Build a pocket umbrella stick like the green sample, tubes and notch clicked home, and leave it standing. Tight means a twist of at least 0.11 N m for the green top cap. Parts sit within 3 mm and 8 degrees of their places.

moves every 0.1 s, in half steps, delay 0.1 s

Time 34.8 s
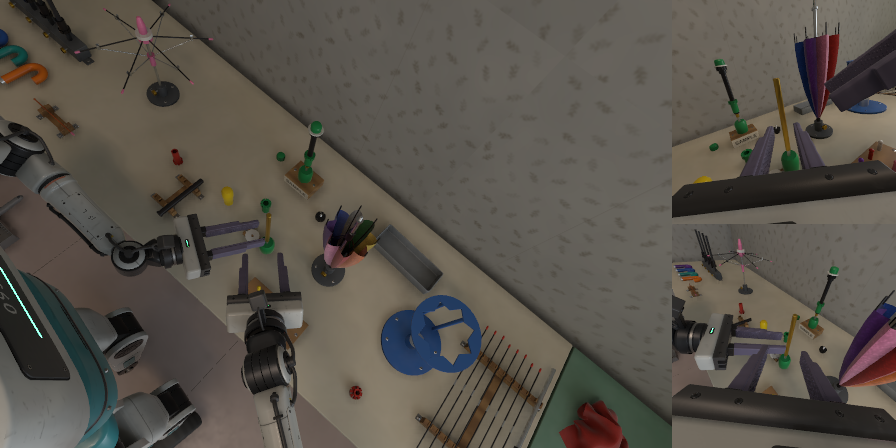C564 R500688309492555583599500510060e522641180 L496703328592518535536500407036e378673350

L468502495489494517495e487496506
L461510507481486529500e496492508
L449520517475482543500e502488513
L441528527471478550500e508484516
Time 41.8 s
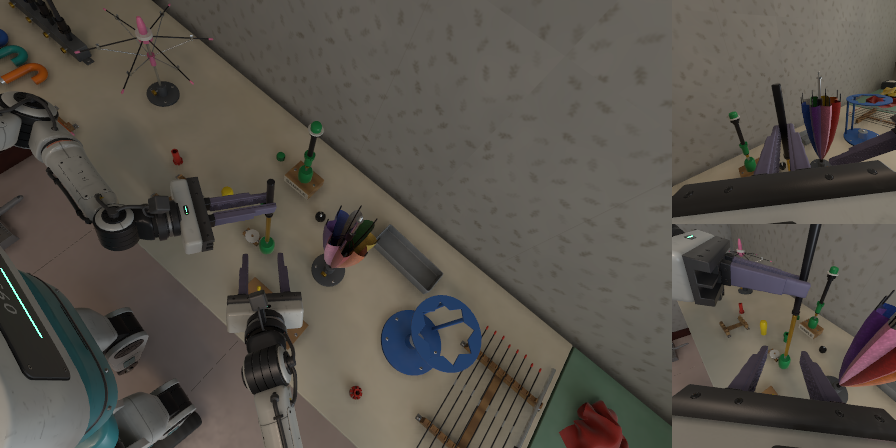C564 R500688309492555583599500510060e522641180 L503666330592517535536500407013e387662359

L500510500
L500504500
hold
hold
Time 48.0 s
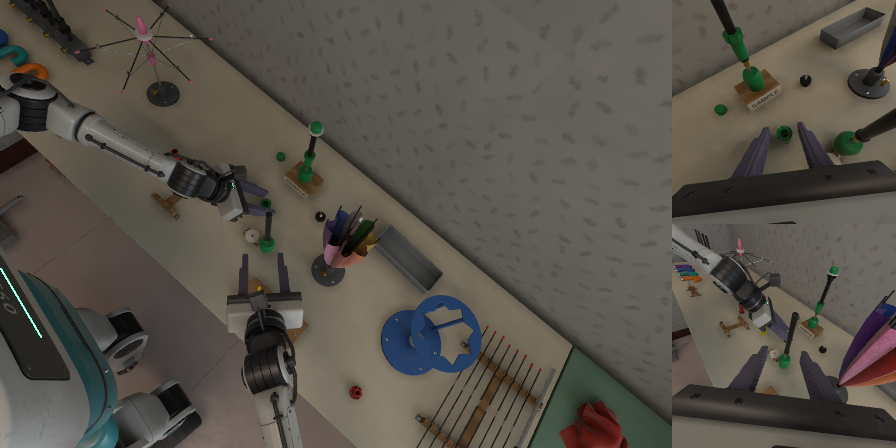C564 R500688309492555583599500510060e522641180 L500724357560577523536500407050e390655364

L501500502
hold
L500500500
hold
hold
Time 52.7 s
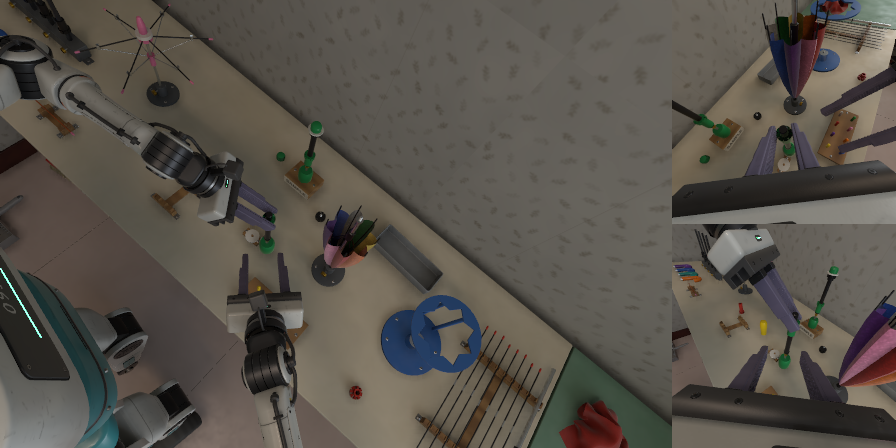C564 R500688309492555583599500510060e522641180 L503690330564577497495500400027e394641369

L500568500
L500558500
L500544500
L499530498
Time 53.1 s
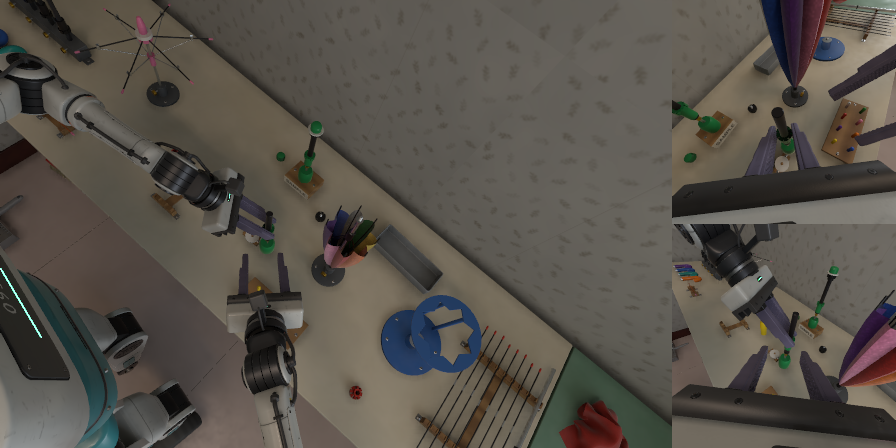C564 R500688309492555583599500510060e522641180 L503702330564576497495500400027e393647367

L500518500500500500523
L500508500
L498506501
hold
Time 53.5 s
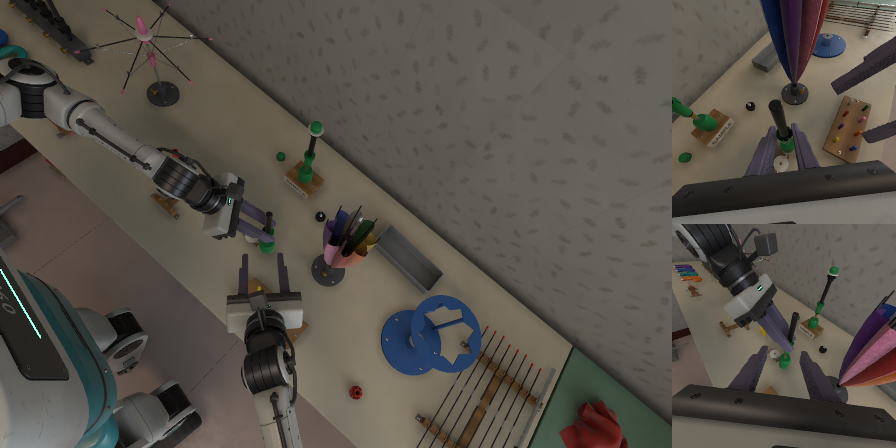C564 R500688309492555583599500510060e522641180 L503705330565576497495500400027e393649367

hold
hold
hold
hold
L491490501
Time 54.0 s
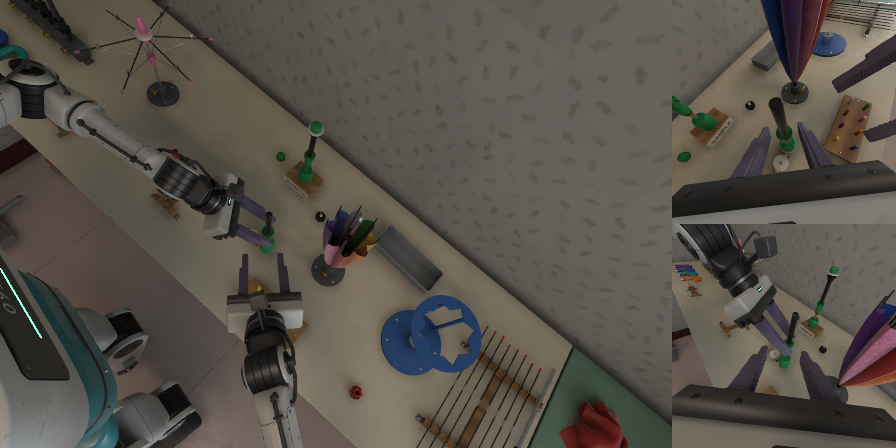C564 R500688309492555583599500510060e522641180 L503706330564576497495500400050e393649366

L481482501
L471472500
L465468502501500502500
L468472507502500503500
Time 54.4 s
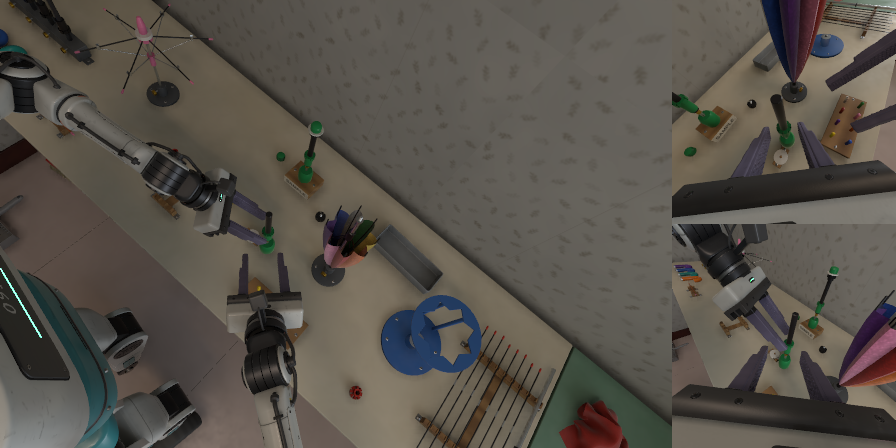C564 R500688309492555583599500510060e522641180 L498701330564577497495500400050e390647368

L480480513504496507468
L496490534502492511500e511476509
L514498553497488514500
L539508570490484514500
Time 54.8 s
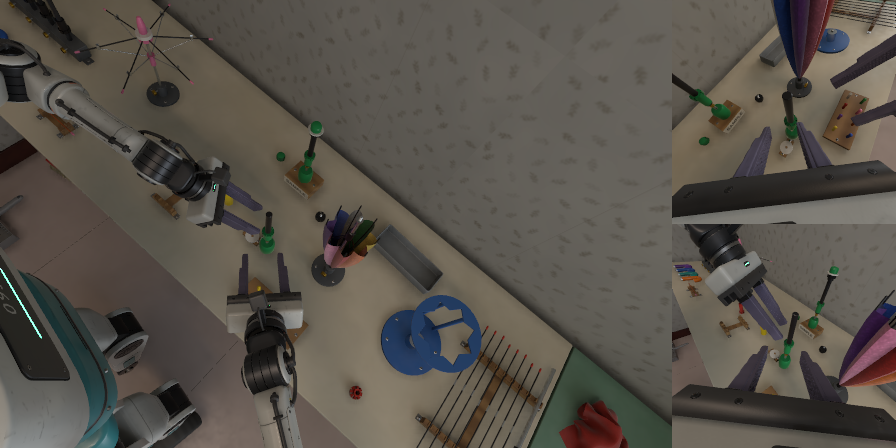C564 R500688309492555583599500510060e522641180 L496698337558581501501501400025e389642371

L563514573487482513500
L584520565491484511500
L598524550496488508500
L601538534499490503500
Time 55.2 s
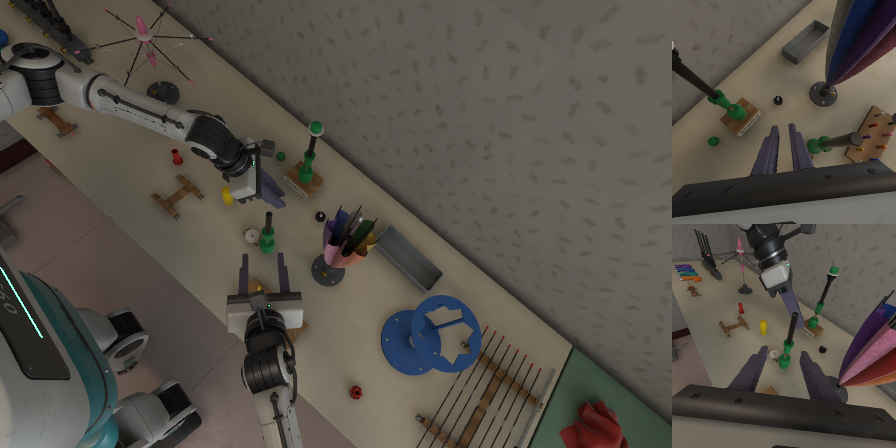C564 R500688309492555583600500510060e522641180 L510701350551586501512494401018e400641368

L595554521504492499500
L579562510508494494500e573518447
L562560502511494491500
L539544498509496492500
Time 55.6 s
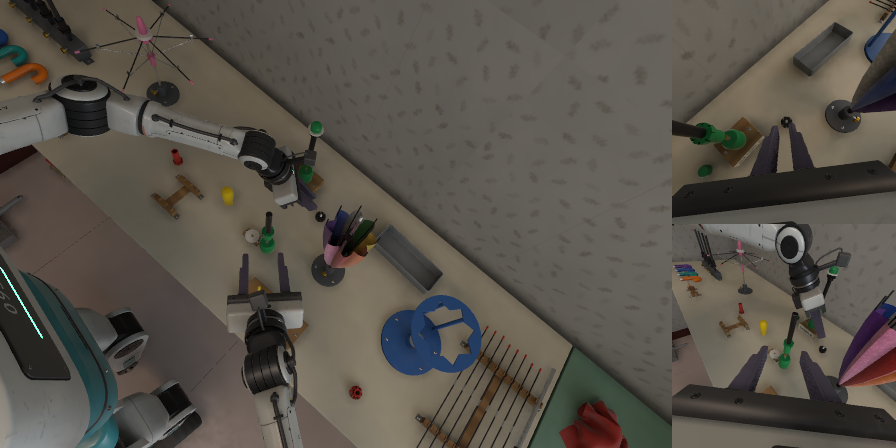C564 R500688309492555583600500510060e522641180 L529712354552585506517496402018e419644357

L520528494508498494500
L509514496
hold
hold
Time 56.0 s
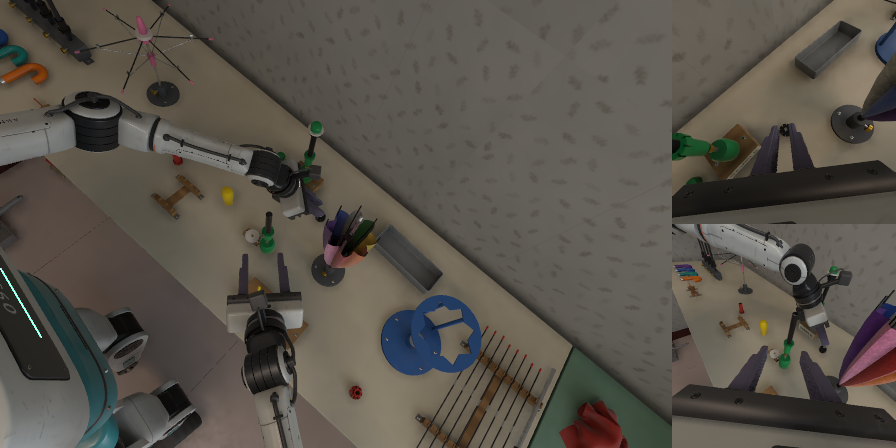C564 R500688309492555583599500510060e522641180 L534718354554583510519500402018e423647352

hold
L504510499
L510520501
L514528500
L516530502
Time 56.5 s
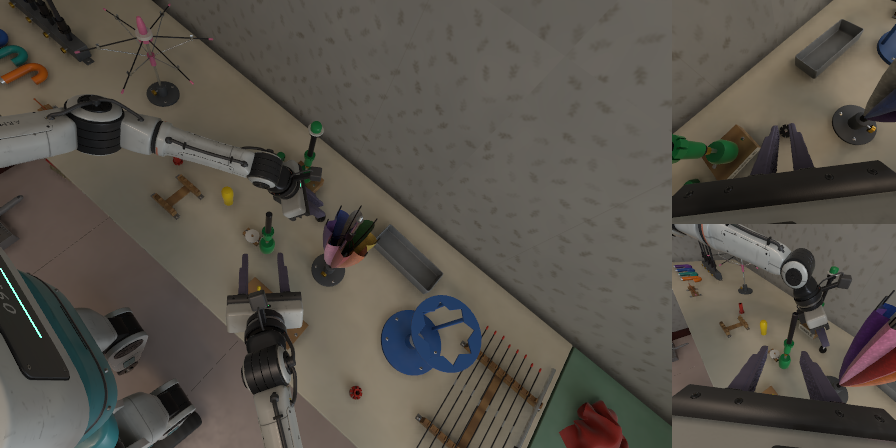C564 R500688309492555583599500510060e522641180 L535720354555583510519500402018e424648350

L514524500501500497500
L510516501
L506508501500498500500
hold
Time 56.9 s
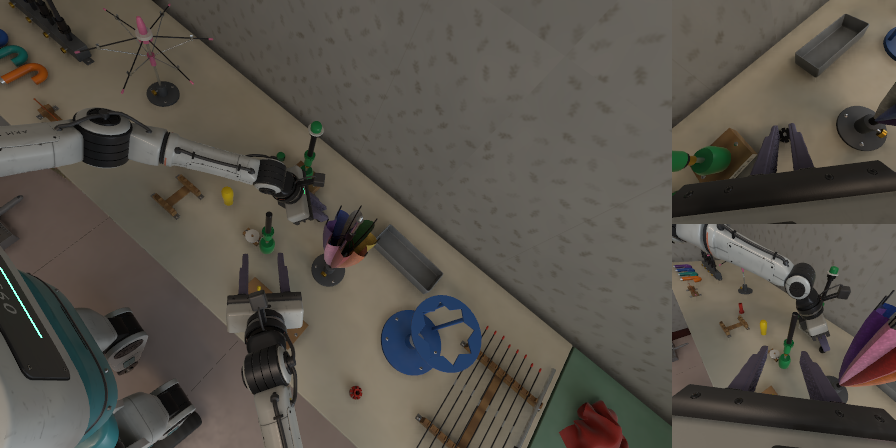C564 R500688309492555583599500510060e522641180 L537725354555583510519500402018e428650346

hold
L500500500500500500482
hold
hold
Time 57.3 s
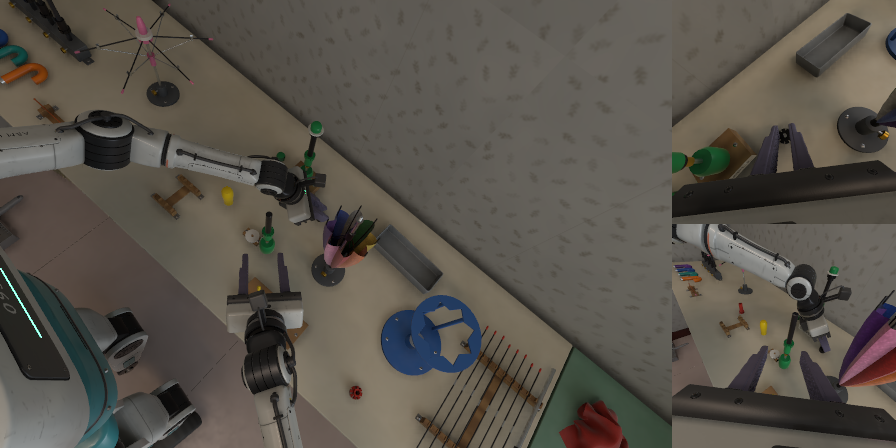C564 R500688309492555583599500510060e522641180 L538726354555583511519500402018e428650345

hold
hold
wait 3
L501488502
L500472500
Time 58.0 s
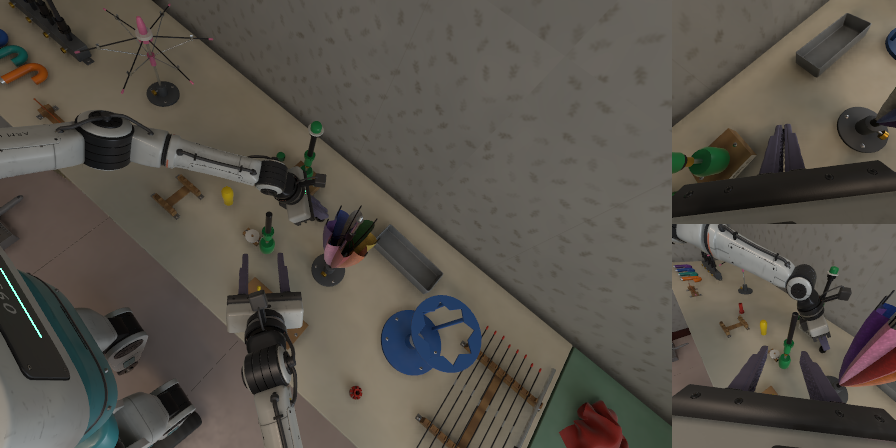C564 R500688309492555583599500510060e522641180 L538726354555583511519500402004e428649345

L497454499
L493442497500498500500
L480424487500496500500e474472541
L465408475502494499500e467464551
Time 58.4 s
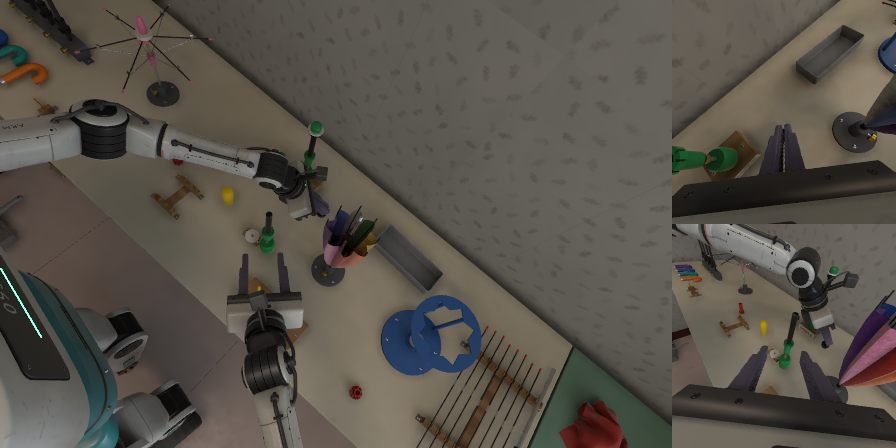C564 R500688309492555583599500510060e522641180 L537716354555583511520500402004e426647349

L451404465502494499500
L444404458499494498500
L440404456499492498500
L437404455500492500500
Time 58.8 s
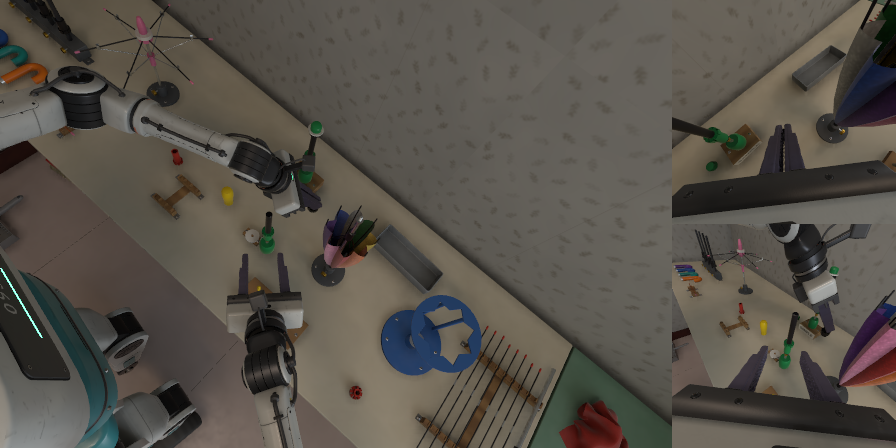C564 R500688309492555583599500510060e522641180 L526693345556581515525500403004e416638361

L437406455501492502500e486460522
L436408458499492503500e491456518
L439420462498492504500e494462513
L444434465498494504500
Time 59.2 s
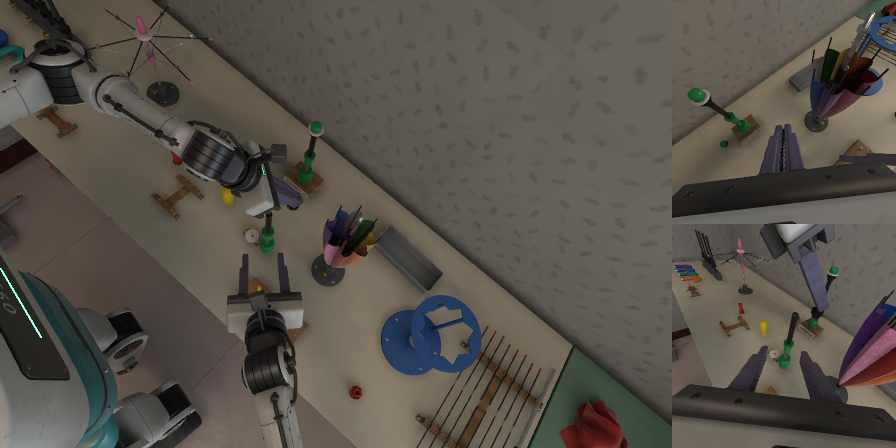C564 R500688309492555583599500510060e522641180 L514674337556581518531501405004e414632365

L456462474498494504500
L472490483498494504500
L484516491
L495528496
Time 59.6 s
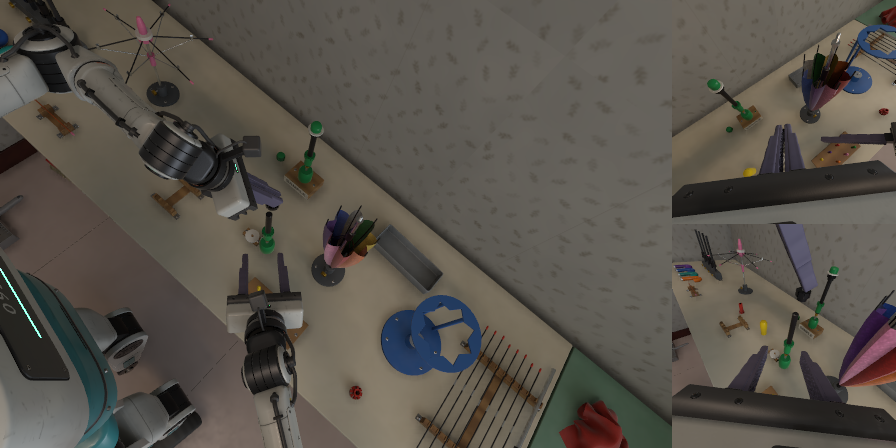C564 R500688309492555583599500510060e522641180 L504665331553582520535500406004e413628366

L500528500
L500520500
L500512500
L500506500
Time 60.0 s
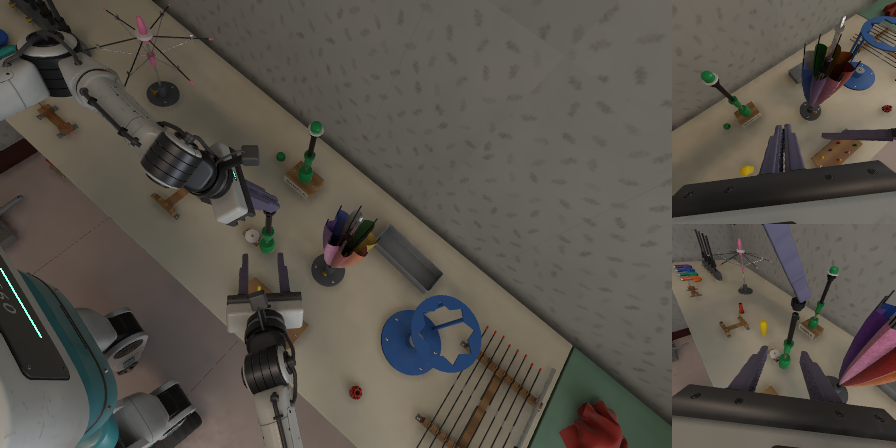C564 R500688309492555583599500510060e522641180 L503671331553583520535500406004e412631366

hold
hold
hold
L500506500
L501514497
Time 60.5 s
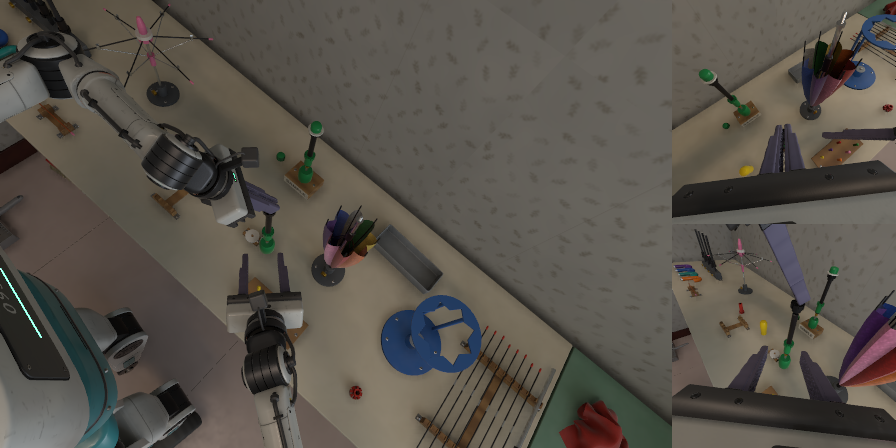C564 R500688309492555583599500510060e522641180 L503671331553583520535500406004e412631366

L501516497
L500512500
L500508500
hold
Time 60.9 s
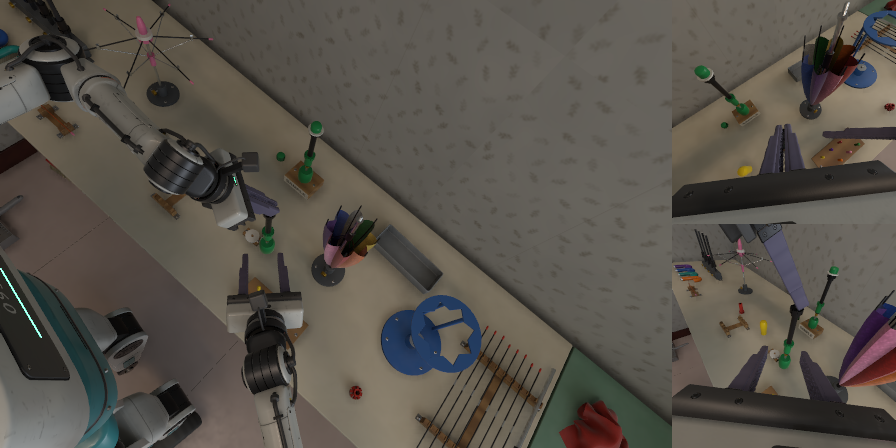C564 R500688309492555583599500510060e522641180 L503674331553583520535500406004e412633366

hold
hold
L500508500499500503500
L500516500
L497524499498500504500
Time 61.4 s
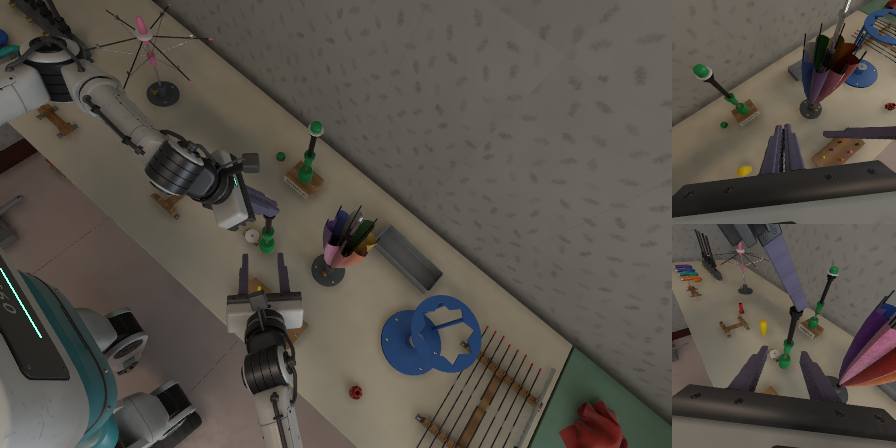C564 R500688309492555583599500510060e522641180 L503675331552583520535500406004e412633365

L494532499497500507500
L496544501497498509500
L496556501
L494564499496500512500e501512497
